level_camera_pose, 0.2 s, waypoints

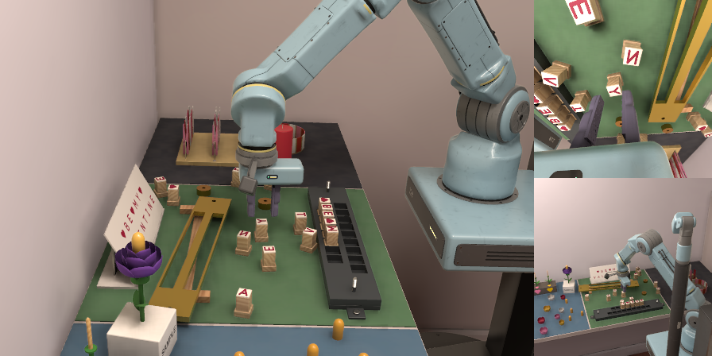R -2 480 933, 0 100 0, -100 0 -10, 28. Camera 540, 2 41 91, 100 -4 0
R500620483500600500400500490028

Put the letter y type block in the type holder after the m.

R500625483
